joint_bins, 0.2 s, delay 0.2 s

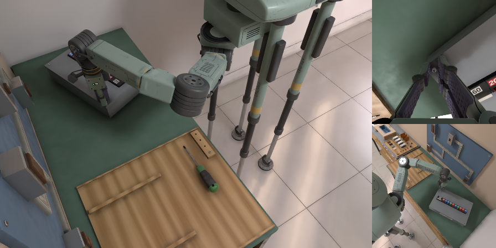R joints -45 110 79 110 67 93 -48, 655 -107 96, 0 0 -100, -33 -94 0, 15. Torso joints 559. Base. Camera 792 680 923, -32 -51 -80, -84 54 -1

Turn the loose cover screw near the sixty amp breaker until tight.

125 130 128 130 127 126 45 31 128 128 128 128
